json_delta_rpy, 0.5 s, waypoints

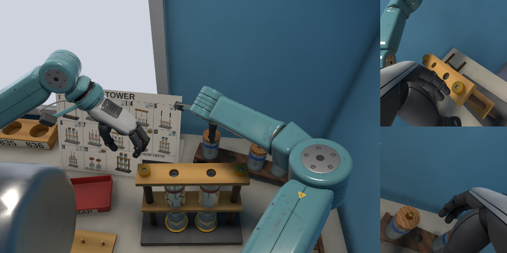R 617 -240 239, 2 1 -100, 88 -47 2, 65, tips 15 4 125, 24 85 125, 6 84 126. L 432 -20 346, 0 0 -100, 7 100 0, 39, tips 15 -20 124, 24 -74 125, 7 -74 125. Base. Camera 15 -220 894, 68 8 -73, 12 -99 1

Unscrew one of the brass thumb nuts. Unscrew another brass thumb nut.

{"right": {"position": {"x": -99.0, "y": -31.8, "z": 67.6}, "rotation": {"roll": -0.2, "pitch": 1.0, "yaw": 2.1}, "grip": 0.53, "thumb": {"thumb_x": 0.0, "thumb_y": 7.9, "thumb_z": 0.0}, "index": {"index_x": -0.7, "index_y": -6.5, "index_z": 0.0}, "middle": {"middle_x": 0.0, "middle_y": -6.4, "middle_z": -0.2}}, "left": {"position": {"x": -22.7, "y": -48.0, "z": -15.0}, "rotation": {"roll": 0.1, "pitch": 0.2, "yaw": -15.3}, "thumb": {"thumb_x": 0.0, "thumb_y": 1.0, "thumb_z": 0.0}, "index": {"index_x": 0.0, "index_y": -0.1, "index_z": 0.0}, "middle": {"middle_x": 0.0, "middle_y": -0.1, "middle_z": 0.0}}, "base": {"forward": -0.3, "left": -0.1, "turn_left": 0.0}}
